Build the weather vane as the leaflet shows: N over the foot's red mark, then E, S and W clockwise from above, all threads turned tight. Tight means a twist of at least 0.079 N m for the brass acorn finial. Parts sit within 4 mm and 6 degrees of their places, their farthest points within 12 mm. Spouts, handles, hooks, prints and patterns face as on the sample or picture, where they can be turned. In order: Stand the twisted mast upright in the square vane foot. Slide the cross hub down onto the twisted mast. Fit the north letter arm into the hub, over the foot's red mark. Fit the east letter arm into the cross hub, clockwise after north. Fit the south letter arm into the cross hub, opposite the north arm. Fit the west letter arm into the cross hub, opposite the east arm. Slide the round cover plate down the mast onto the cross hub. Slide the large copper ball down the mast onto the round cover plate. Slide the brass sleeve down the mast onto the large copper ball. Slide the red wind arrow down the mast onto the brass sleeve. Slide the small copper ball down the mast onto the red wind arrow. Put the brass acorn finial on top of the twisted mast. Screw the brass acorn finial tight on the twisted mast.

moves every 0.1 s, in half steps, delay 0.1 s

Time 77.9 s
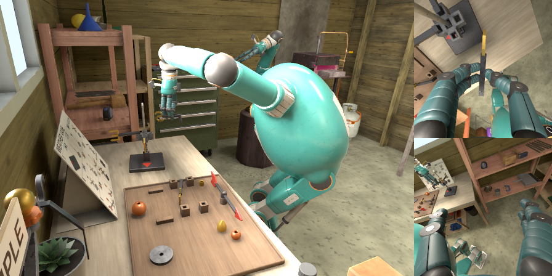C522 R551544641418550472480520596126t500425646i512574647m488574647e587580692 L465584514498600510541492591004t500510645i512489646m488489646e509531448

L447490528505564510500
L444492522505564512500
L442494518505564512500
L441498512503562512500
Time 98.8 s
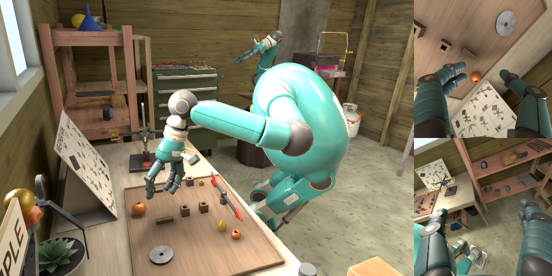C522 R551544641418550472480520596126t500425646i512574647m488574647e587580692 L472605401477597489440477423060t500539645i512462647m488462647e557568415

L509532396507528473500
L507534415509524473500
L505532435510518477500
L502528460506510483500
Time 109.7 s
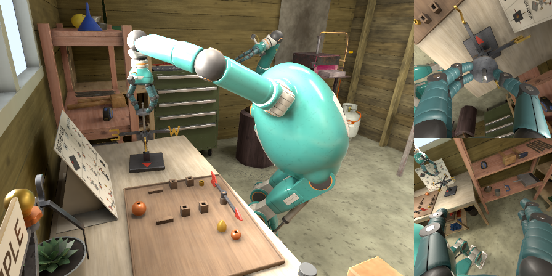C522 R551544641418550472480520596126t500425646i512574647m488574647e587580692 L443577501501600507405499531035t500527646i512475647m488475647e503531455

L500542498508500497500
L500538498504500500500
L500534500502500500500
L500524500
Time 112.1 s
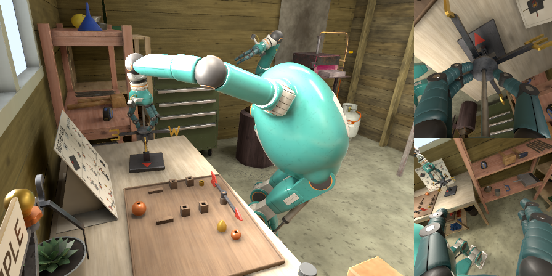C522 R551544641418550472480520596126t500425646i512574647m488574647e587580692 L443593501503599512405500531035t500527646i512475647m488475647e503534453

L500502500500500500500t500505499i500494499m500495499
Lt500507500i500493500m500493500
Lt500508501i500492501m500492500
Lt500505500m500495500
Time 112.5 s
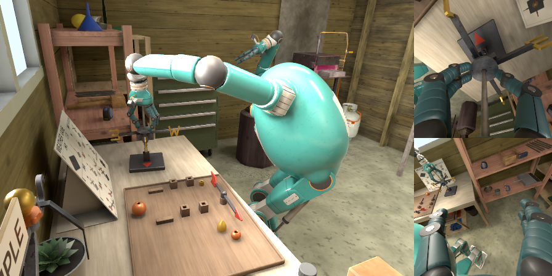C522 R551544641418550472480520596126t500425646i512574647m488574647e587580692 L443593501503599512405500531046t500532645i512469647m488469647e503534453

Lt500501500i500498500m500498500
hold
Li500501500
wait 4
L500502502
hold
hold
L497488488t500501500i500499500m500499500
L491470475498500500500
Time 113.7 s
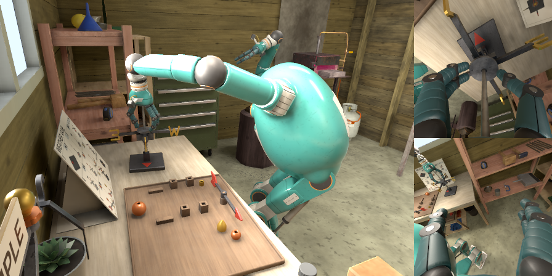C522 R551544641418550472480520596126t500425646i512574647m488574647e587580692 L443593501504599512405500531049t500533645i512468647m488467647e504534453

L486450459490500503500
L486440449481500508500
L493450436480502524500
L502470425482508538500
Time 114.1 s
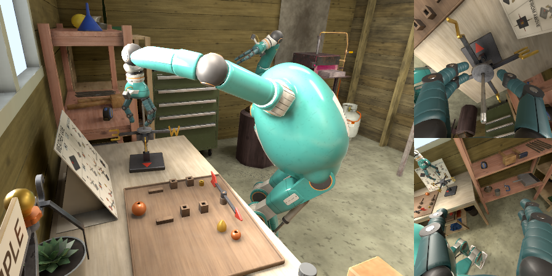C522 R551544641418550472480520596126t500425646i512574647m488574647e587580692 L440582491498600503405497532050t500534645i512467647m488466647e507531450

L513496414483514546500
L520518407481518550500
L524534403479520547500
L523540399474520539500e592566424
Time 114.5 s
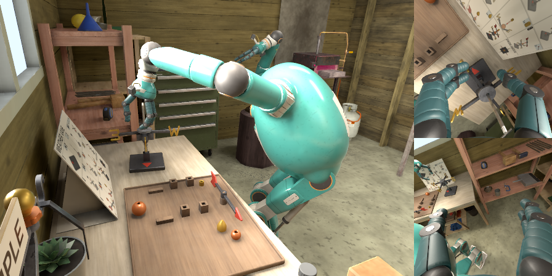C522 R551544641418550472480520596126t500425646i512574647m488574647e587580692 L443582472463593492415470544050t500534645i512467647m488466647e525542429

L523546395471520529500e594556440
L524550391468518522500e592546454
L524554389467518512500
L524558391468516501500
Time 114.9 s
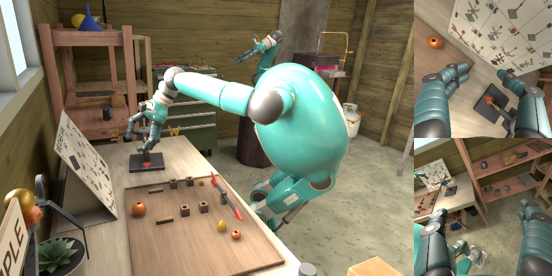C522 R551544641418550472480520596126t500425646i512574647m488574647e587580692 L447592448443580480430466563050t500534645i512467647m488466647e545553418

L521562395469514489500
L520566403470510481500
L516564422476508479500
L512558442482504478500
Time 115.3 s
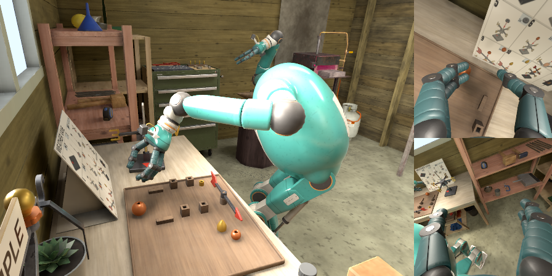C522 R551544641418550472480520596126t500425646i512574647m488574647e587580692 L452606426447579468436487575050t500534645i512467647m488466647e552555416

L506548465488502483500
L500538486495500490500
L500520496
L500506500
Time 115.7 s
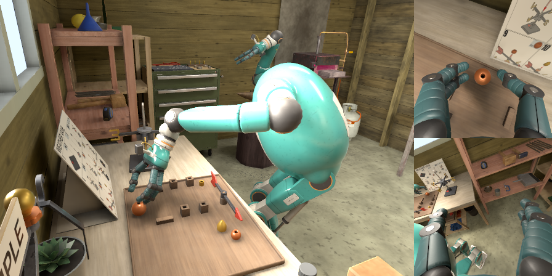C522 R551544641418550472480520596126t500425646i512574647m488574647e587580692 L453616419455582463436500577050t500534645i512467647m488466647e548554417

hold
hold
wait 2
L500506502500500498500e494490503
L500514504
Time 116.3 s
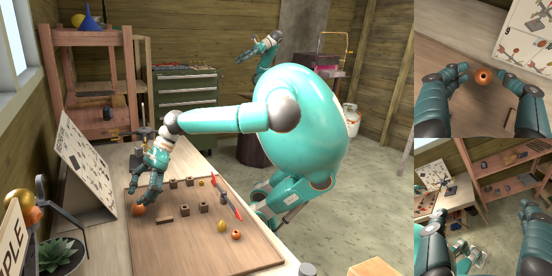C522 R551544641418550472480520596126t500425646i512574647m488574647e587580692 L453616420455582463436500577050t500534645i512467647m488466647e548553417

L499524506
L498532504
L498534502
L500532500
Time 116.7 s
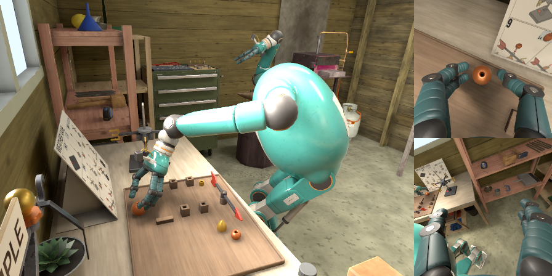C522 R551544641418550472480520596126t500425646i512574647m488574647e587580692 L453622421456582463436500577050t500534645i512467647m488466647e546552418

L500524500
L502514500
hold
L500502500
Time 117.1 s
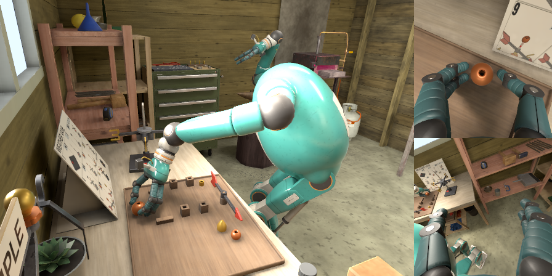C522 R551544641418550472480520596126t500425646i512574647m488574647e587580692 L453626421456582463436500577050t500534645i512467647m488466647e545552418

Lt500496500i500505500m500504500
Lt500495500m500505500
Li500506500m500505500
Lt500495500i500506500m500505500
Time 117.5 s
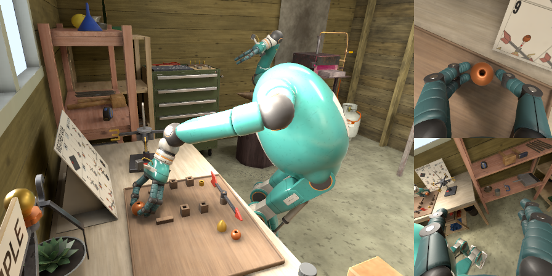C522 R551544641418550472480520596126t500425646i512574647m488574647e587580692 L453627421456582463436500577042t500530645i512471647m488470647e545552418

Lt500495500i500506500m500505500
Lt500495500i500506500m500505500
Lt500500501i500506500m500501500
Lt500495499i500505499m500504499
Lt500488496i500508497m500509497
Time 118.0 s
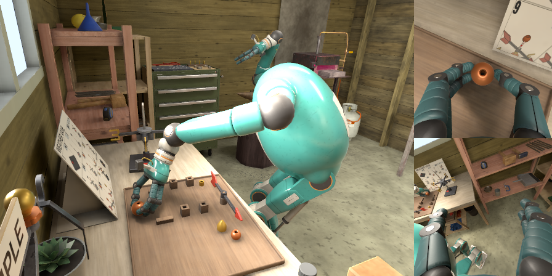C522 R551544641418550472480520596126t500425646i512574647m488574647e587580692 L453626421456582463436500577036t500528646i512476647m488473647e545552418

Lt500484495i500510496m500511497
hold
Lt500485495i500511496m500512497
Lt500485495
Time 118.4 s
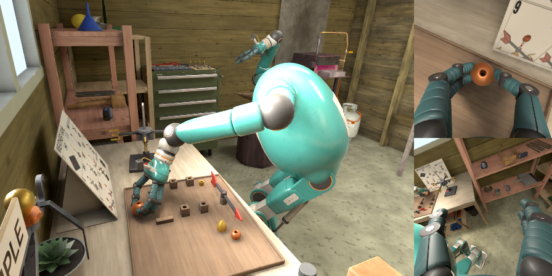C522 R551544641418550472480520596126t500425646i512574647m488574647e587580692 L453627421456582463436500577033t500526645i512477646m488474646e545552418

Li500512497
hold
L500496500t500484495m500513497
L500482500
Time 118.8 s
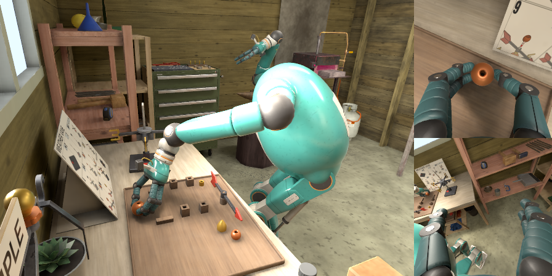C522 R551544641418550472480520596126t500425646i512574647m488574647e587580692 L453627420456582463436500577033t500526645i512477647m488474646e545552418

L500464502t500483494i500513496
L501446508
L500432516500502498500
L500418536502506498500
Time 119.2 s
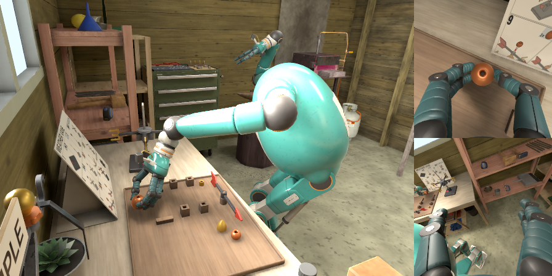C522 R551544641418550472480520596126t500425646i512574647m488574647e587580692 L453618422456582463436500577033t500526645i512477647m488474647e547553418

L498408557502510500500e502492500
L498406575502514500500e487486505
L499410585502516498500
L498414593502518498500
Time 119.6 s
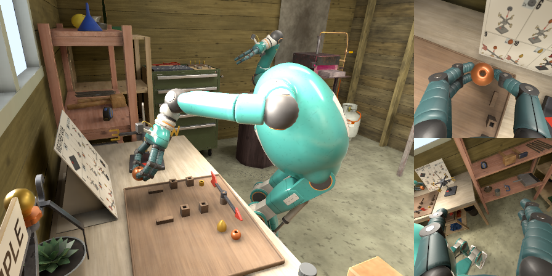C522 R551544641418550472480520596126t500425646i512574647m488574647e587580692 L453598435454583468443500582033t500526645i512477647m488474647e545551418

L496420597500518500500
L497424599500518500500
L497426601500520500500
L497428605500520500500
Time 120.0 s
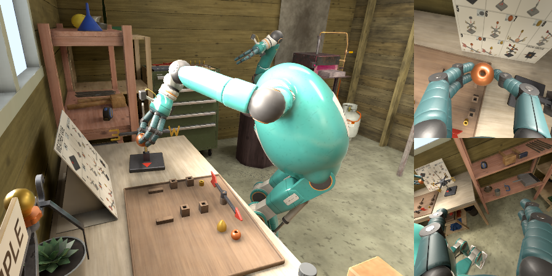C522 R551544641418550472480520596126t500425646i512574647m488574647e587580692 L452581456450583475455500589033t500526645i512477647m488474647e535546423

L497432605500520500500
L497436607500520502500
L497440603500520502500
L498450593500518500500
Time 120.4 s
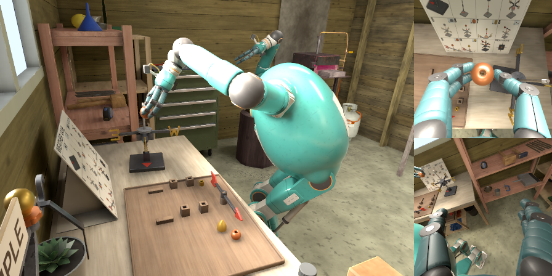C522 R551544641418550472480520596126t500425646i512574647m488574647e587580692 L452566479446582482469500595033t500526645i512477647m488474647e523538432

L498464577500514500500
L500484552500510502500
L499500530
L500504514500502500500
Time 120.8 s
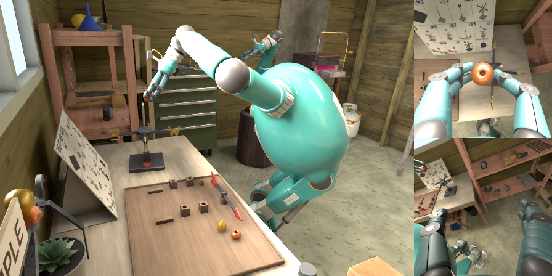C522 R551544641418550472480520596126t500425646i512574647m488574647e587580692 L451560494445582487478501598033t500526645i512477647m488474647e517533438

L500500504500502500500
hold
hold
hold
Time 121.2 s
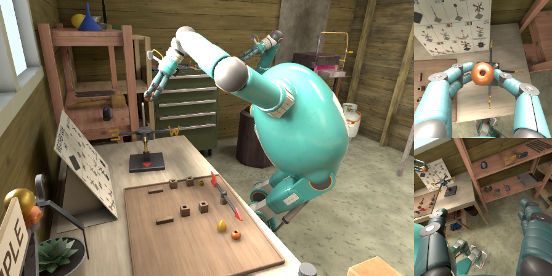C522 R551544641418550472480520596126t500425646i512574647m488574647e587580692 L451561495444582488479500598033t500526645i512477647m488474647e517533438

hold
L494500505
L487500509
L478500518
L471500525e477494525
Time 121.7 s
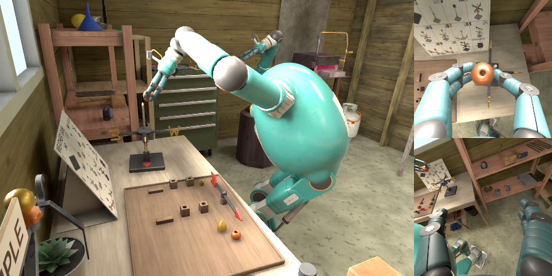C522 R551544641418550472480520596126t500425646i512574647m488574647e587580692 L449561496444582488479500598033t500525645i512477647m488474647e515532441

L471504525500500502500
L476508521
L487508511
L494508505
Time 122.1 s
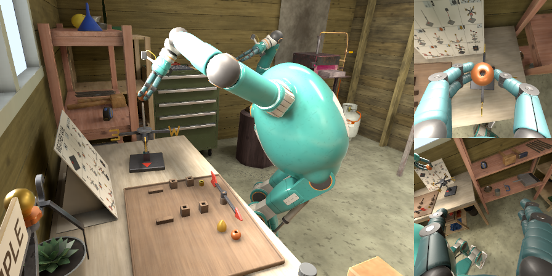C522 R551544641418550472480520596126t500425646i512574647m488574647e587580692 L443562501444582488479500598033t500526645i512477647m488474647e512531445

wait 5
L502498500
hold
hold
hold
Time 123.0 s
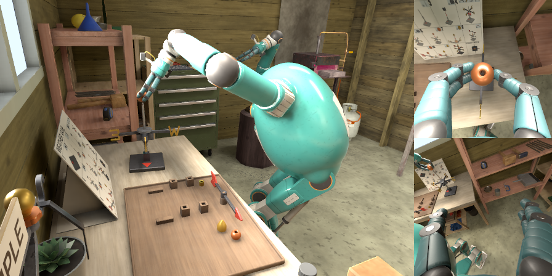C522 R551544641418550472480520596126t500425646i512574647m488574647e587580692 L443563502444582488479500598033t500526645i512477647m488474647e511531445

L500500502
L500506502
L502510502
L502510500
L500508500
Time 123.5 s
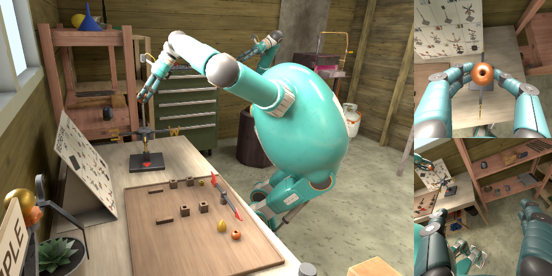C522 R551544641418550472480520596126t500425646i512574647m488574647e587580692 L443565502444582488479500598033t500526645i512477647m488474647e511531445

L500508500
L500508500
hold
L500500500500500498500
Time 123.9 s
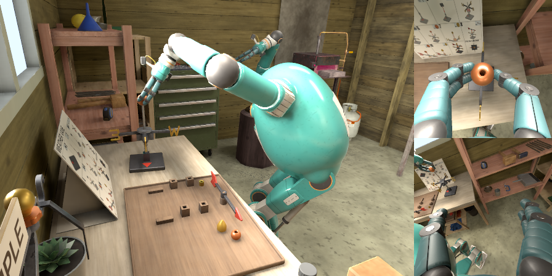C522 R551544641418550472480520596126t500425646i512574647m488574647e587580692 L443566502444582488479500598033t500526645i512477647m488474647e512532444

hold
hold
L500506502
L500516502
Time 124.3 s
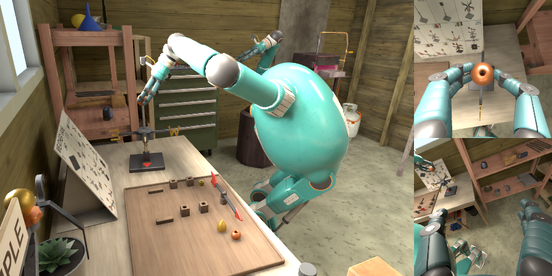C522 R551544641418550472480520596126t500425646i512574647m488574647e587580692 L443567502444582488479500598033t500526645i512477647m488474647e511532445

L502530500
L502540500t500484495m500514496
L500546500
L500550500
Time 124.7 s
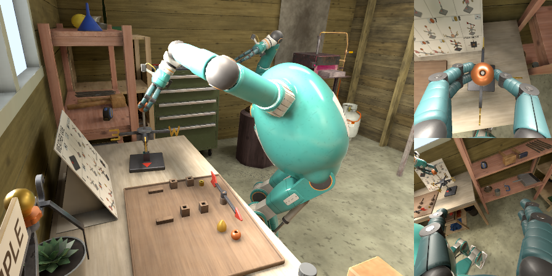C522 R551544641418550472480520596126t500425646i512574647m488574647e587580692 L443575502445582488479500598033t500526645i512477647m488474647e511533444

L500550500
L500550500
L500544502500500502500
L500536502
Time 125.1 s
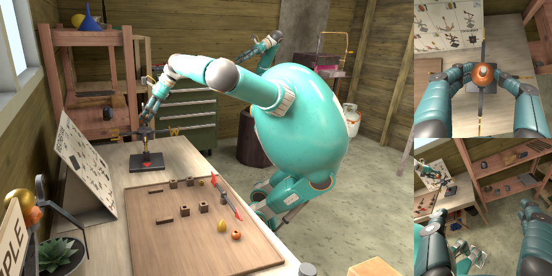C522 R551544641418550472480520596126t500425646i512574647m488574647e587580692 L443586502444582488479500598033t500526645i512477647m488474647e511535443

L500522500
L500510500
hold
L500502500
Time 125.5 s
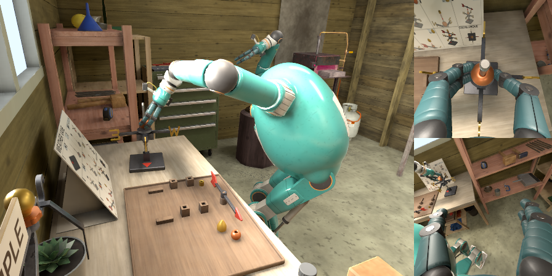C522 R551544641418550472480520596126t500425646i512574647m488574647e587580692 L443589502444582488479500598033t500526645i512477647m488474647e511535443

hold
hold
Lt500487496i500509497m500511497
Lt500496499i500503499m500504499
Lt500501500i500499500m500499500
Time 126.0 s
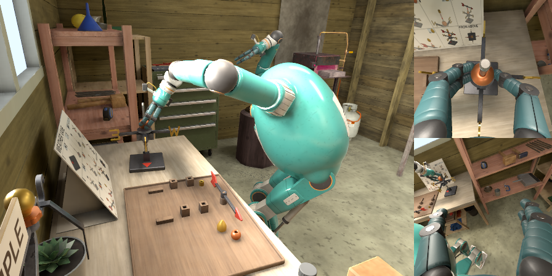C522 R551544641418550472480520596126t500425646i512574647m488574647e587580692 L443590502444582488479500598034t500526645i512477647m488474647e511535443

Lt500502500i500498500m500498500
Lt500503500i500497500m500497500
Lt500504500i500496500m500496500
Lt500505500i500493500m500494500
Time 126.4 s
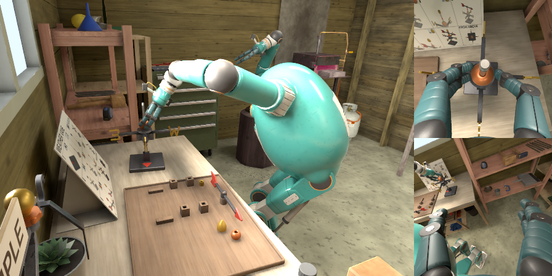C522 R551544641418550472480520596126t500425646i512574647m488574647e587580692 L443589502444582488479500598040t500529645i512474647m488471647e511535443

Lm500497500
hold
hold
hold
hold
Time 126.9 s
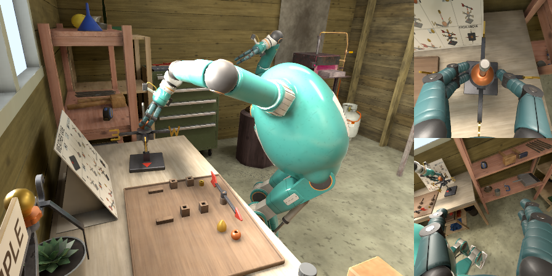C522 R551544641418550472480520596126t500425646i512574647m488574647e587580692 L443589502444582488479500598048t500533645i512468647m488468647e511535443

L514492502t500492500i500509500m500509500
L529480507t500499500i500502500m500501500
L545468511t500493499i500506499m500505499
L553464504t500495500i500506500m500505500
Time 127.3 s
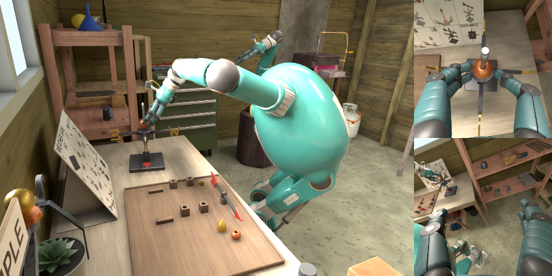C522 R551544641418550472480520596126t500425646i512574647m488574647e587580692 L449586503444582488479500598040t500529645i512472647m488471647e512535442

L547476467501500506500t500495500i500505500m500505500
L534496422501500510500t500496500i500505500m500504500
L527514396t500496500i500504500m500505500
L528528390502502500500t500495499i500505499m500505499e601550425
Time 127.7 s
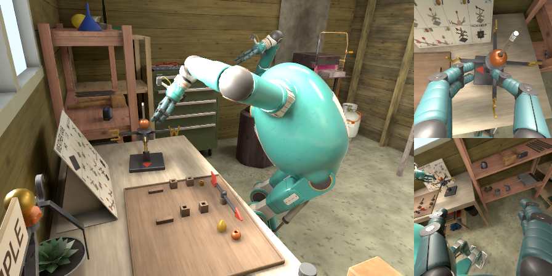C522 R551544641418550472480520596126t500425646i512574647m488574647e587580692 L458584490440579489479498598029t500523645i512478647m488477647e525541429

L537536393503504494500t500498500i500502500m500503500
L550542400502502486500t500496499i500504499m500503499
L561548417503502475500t500492497i500507498m500506498
L571552430505502467500t500501501i500499501m500500501
